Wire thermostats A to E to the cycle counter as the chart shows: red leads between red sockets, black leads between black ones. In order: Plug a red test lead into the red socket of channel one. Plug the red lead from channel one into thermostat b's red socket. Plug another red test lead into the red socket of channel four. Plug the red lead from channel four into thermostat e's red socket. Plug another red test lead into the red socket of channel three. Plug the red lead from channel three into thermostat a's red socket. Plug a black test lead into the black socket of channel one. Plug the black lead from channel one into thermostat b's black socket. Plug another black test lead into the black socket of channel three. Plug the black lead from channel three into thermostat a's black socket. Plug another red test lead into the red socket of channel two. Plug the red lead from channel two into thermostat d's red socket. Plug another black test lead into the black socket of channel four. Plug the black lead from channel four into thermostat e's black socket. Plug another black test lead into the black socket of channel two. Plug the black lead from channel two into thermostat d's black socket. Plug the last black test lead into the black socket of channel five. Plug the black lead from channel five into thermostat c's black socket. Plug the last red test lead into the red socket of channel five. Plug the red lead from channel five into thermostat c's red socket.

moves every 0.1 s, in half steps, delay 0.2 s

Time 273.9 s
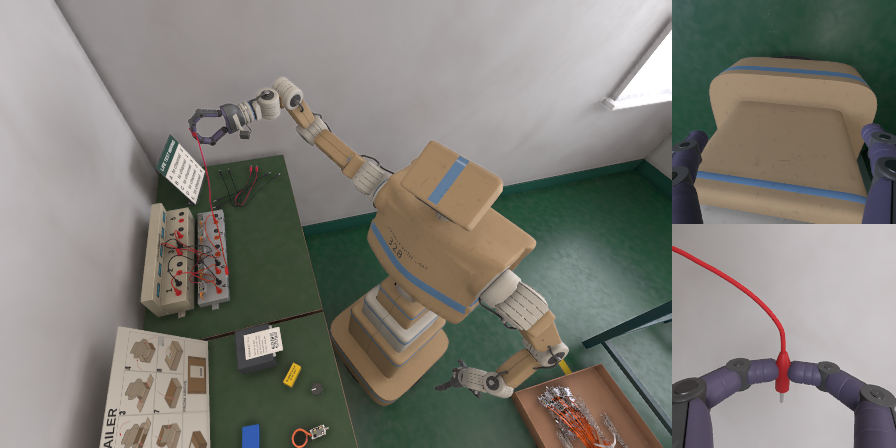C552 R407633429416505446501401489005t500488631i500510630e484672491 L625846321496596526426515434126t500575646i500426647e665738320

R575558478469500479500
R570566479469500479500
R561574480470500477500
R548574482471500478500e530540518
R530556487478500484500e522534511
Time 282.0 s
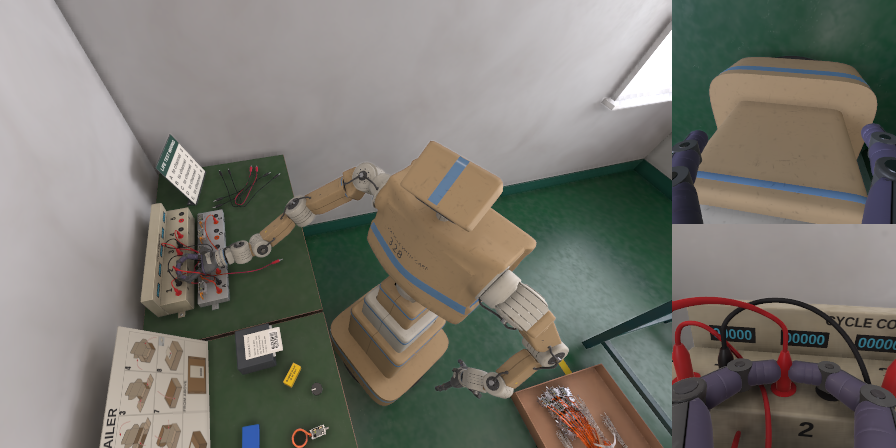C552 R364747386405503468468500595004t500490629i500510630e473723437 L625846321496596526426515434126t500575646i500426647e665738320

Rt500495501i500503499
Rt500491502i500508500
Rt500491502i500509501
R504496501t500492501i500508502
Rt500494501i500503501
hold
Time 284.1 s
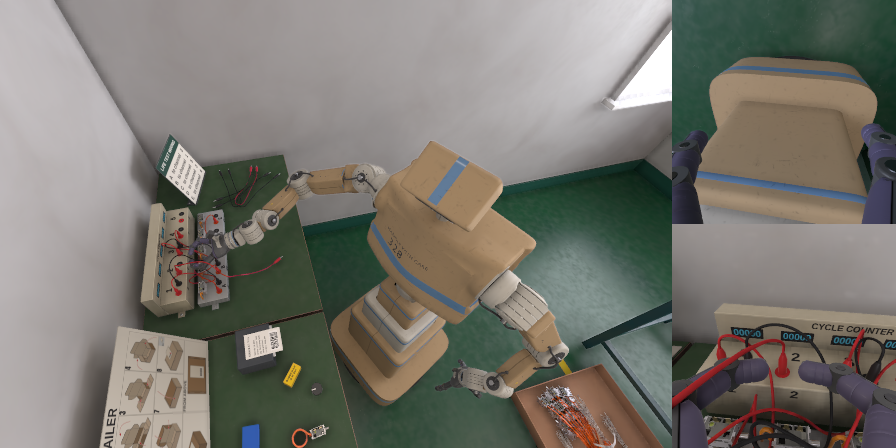C552 R379733391408525469468500595022t500480631i500519631e474714463 L625846321496596526426515434126t500575646i500426647e665739320

hold
R504498493500498500500
R513504468506488500500
R528516429515474499500
R551526384523456501500
R581532344530438504500
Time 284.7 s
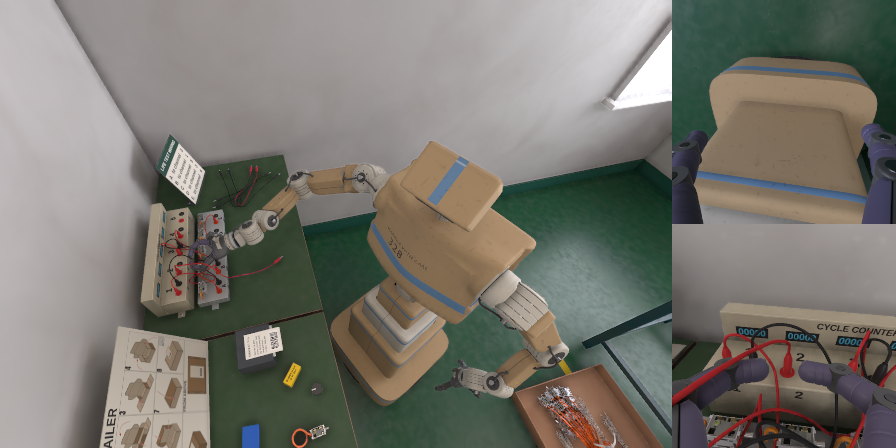C552 R380734388409525466464498593022t500480631i500519631e474715462 L625846321496596526426515434126t500575646i500426647e665738320

R618536309535420508500t500500499
R664530285537402514500
R723512272536382525500
R775482286530368535500
R795452328525366546500e483442381
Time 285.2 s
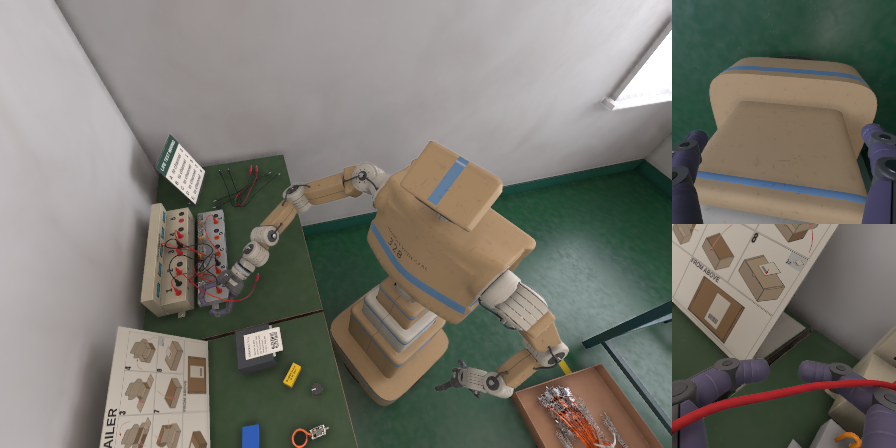C552 R407743342443537427418472550022t500481630i500519631e471717446 L625846321496596526426515434126t500575646i500426647e665738320

R782440385518380552500e483418391
R751452442519396557500t500501501e488402403
R711478494524402563500e495390412
R662506539527406564500e504382423
R611524571533416559500e515380435
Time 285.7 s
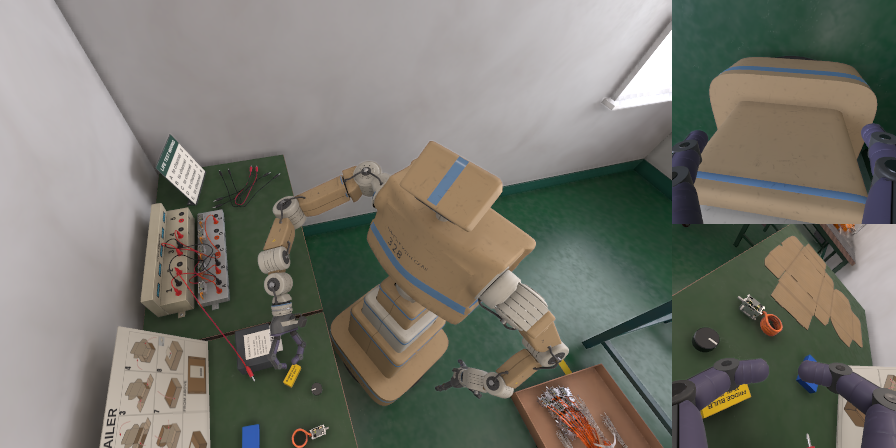C552 R480735303521550416443437448022t500481630i500519631e467702418 L626846321496596526426515434126t500575646i500426647e665738320

R564532593539424559500t500499500e523382442
R520532604542434558500e532388454
R485524602542448552500e537400464
R462512597539460547500e542410470
R450502589537470542500e539424479
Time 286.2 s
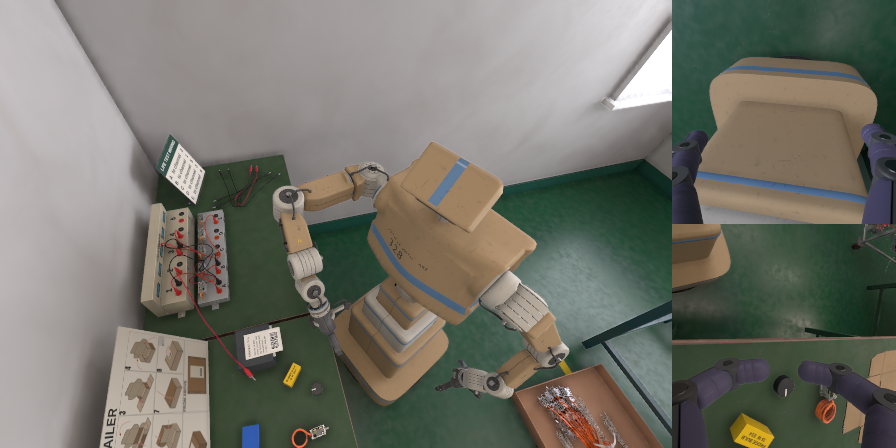C552 R507742323531587462532452418021t500481631i500519631e471672402 L626846321496596526426515434126t500575646i500426647e665739320

R448492575531480533500e537438483
R455488561525486527500e532452487
R467488542517492518500
R484492522510496509500
R495496509
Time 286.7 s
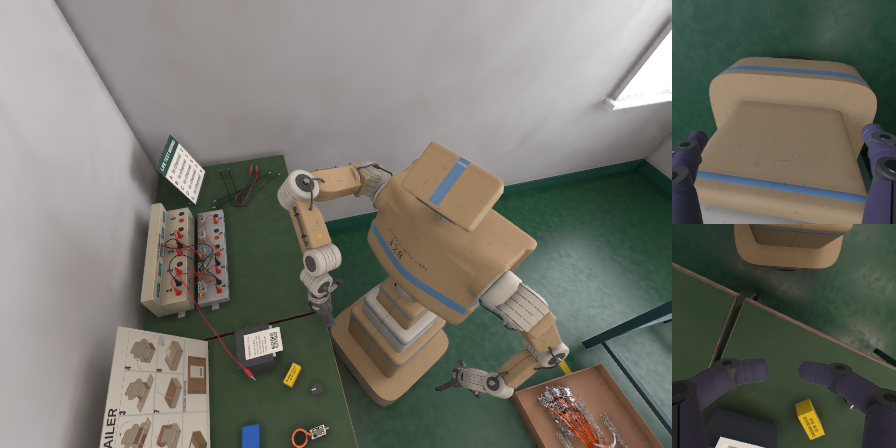C552 R494743345504600496563494423022t500480631i500519631e480653398 L626846321496596526426515434126t500575646i500426647e665738320

hold
hold
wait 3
R501498504
hold
hold
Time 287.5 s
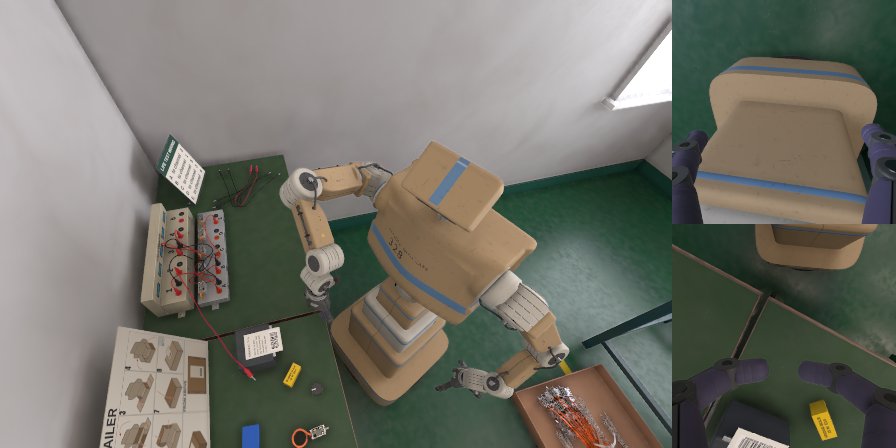C552 R492742348500600500565500424022t500480631i500519631e481651397 L626846321496596526426515434126t500575646i500426647e665738320

R496500507500492500500
R492502512500482500500
R486504516500472500500
R483504520500466500500
R482504522501464498500
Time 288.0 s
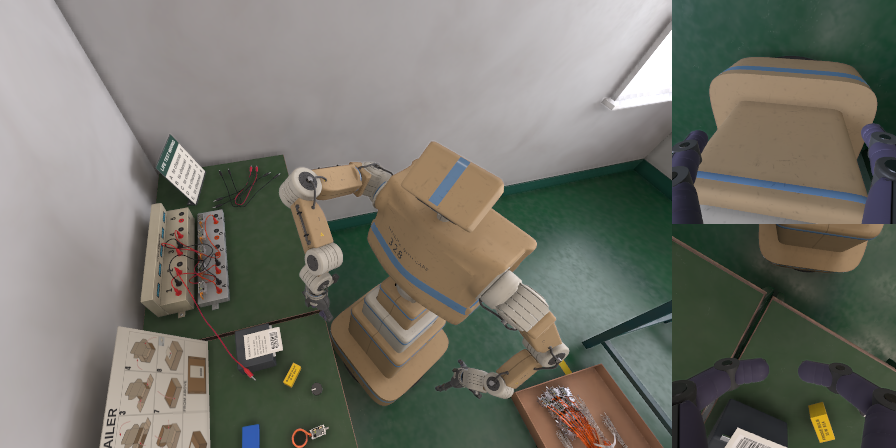C552 R491743349500600500570500428022t500480631i500519631e480651398 L626846321496596526426515434126t500575646i500426647e665738320

R482504522501462498500
R483504520498462499500
R483504520498462499500e495492515
R482504522500464500500
R482502522500462500500
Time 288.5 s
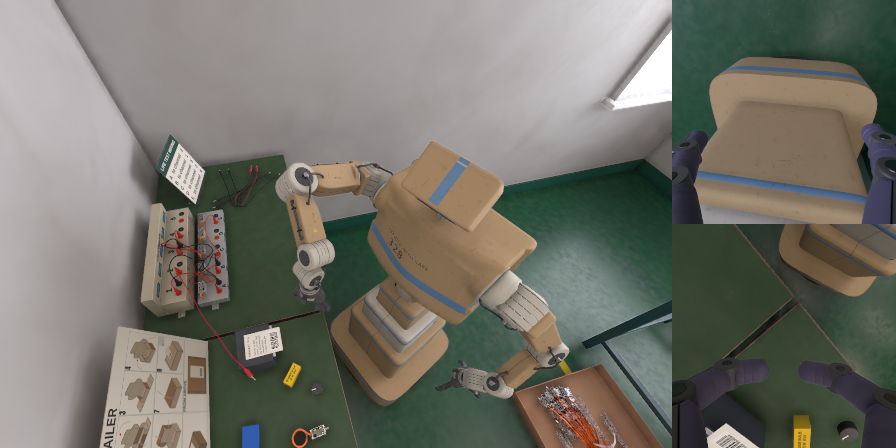C552 R486745353501600500590499456022t500480631i500519631e478651402 L626846321496596526426515434126t500575646i500426647e665738320

R483502520500464500500
R480502521500464500500
R482502522501464498500
R483502520501462498500
R483502520500462500500
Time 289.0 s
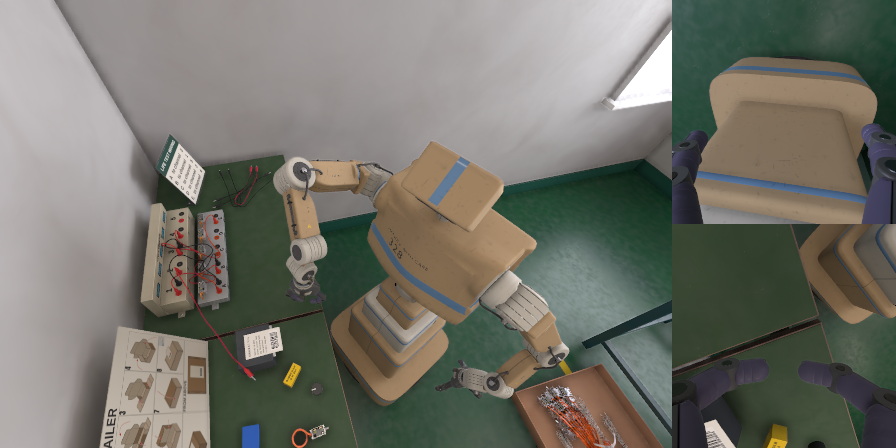C552 R481746358501600501599499489022t500480631i500519631e476649406 L626846321496596526426515434126t500575646i500426647e665738320

R482502522498462499500e488506517
R482502522498462499500e485510518
R482502522500464500500
R483502520500464500500e489510515
R483502520498464499500e487512519
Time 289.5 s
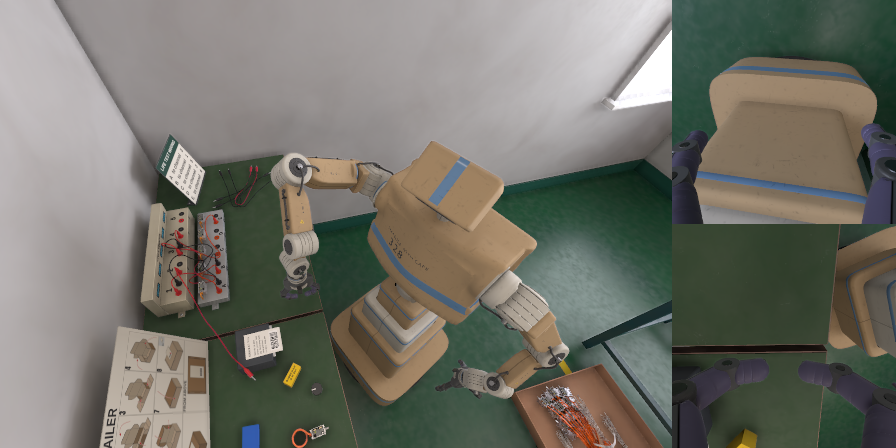C552 R477747363502600501597498525022t500480631i500519631e473650411 L626846321496596526426515434126t500575646i500426647e665738320

R480502521498462499500e490508518
R480502521500462500500e491508516
R483502520500464500500e489512515
R485502520501462498500
R482500522500462500500
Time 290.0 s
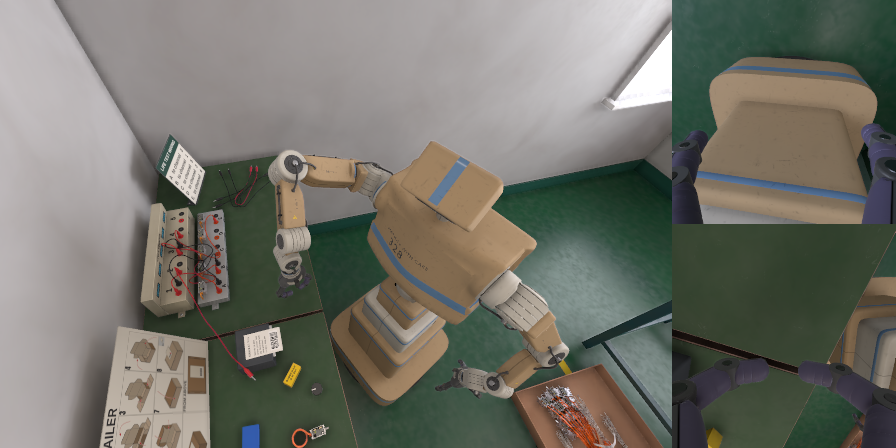C552 R471748368502600501583498556022t500480631i500519631e470652416 L626846321496596526426515434126t500575646i500426647e665738320

R482502522498462499500e489512520
R483502520498464499500e487518519
R481502519498464499500
R482502522500462500500e493510515
R483502520500462500500e493510515
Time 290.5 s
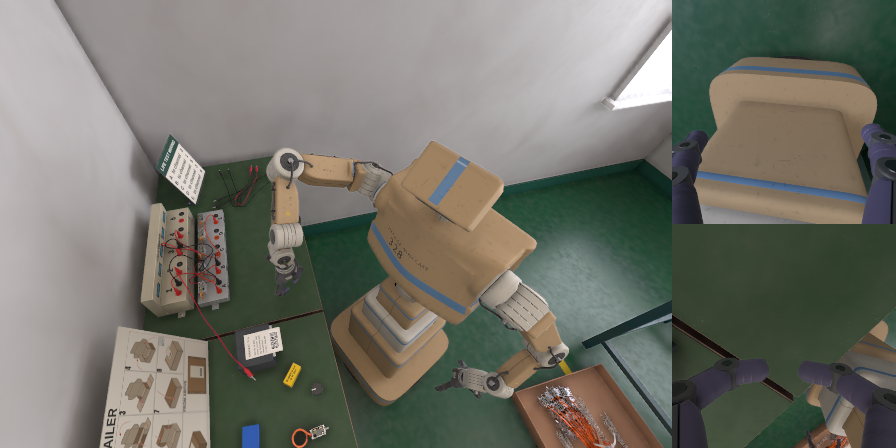C552 R467750373503600501558497581022t500480631i500519631e468654421 L626846321496596526426515434126t500575646i500426647e665738320

R483502520499464497500
R483502520499464497500e493510515
R483504520498462499500e492514516
R483504520498462499500e494512511
R483504520500464500500
